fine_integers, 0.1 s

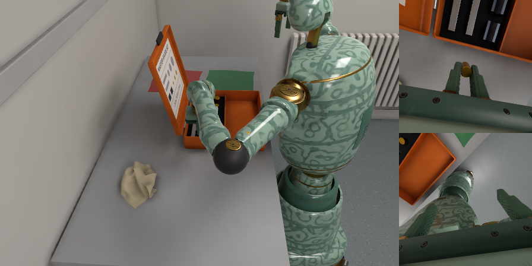R 294 -187 367, 0 0 -100, 0 -100 0, 110. L 370 321 129, 13 -22 -97, -86 -51 0, 17. Base. Camera -151 1086 861, 45 -64 -62, -83 -56 -2
29372,-18728,36666,31414,5,-20,11000,36960,32056,12910,26045,-14839,3325,1700,0,0,0

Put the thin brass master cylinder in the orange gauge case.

29384,-18750,36659,31424,5,-20,11000,38530,27609,12864,25825,-15164,3290,15,-1,-1,-1
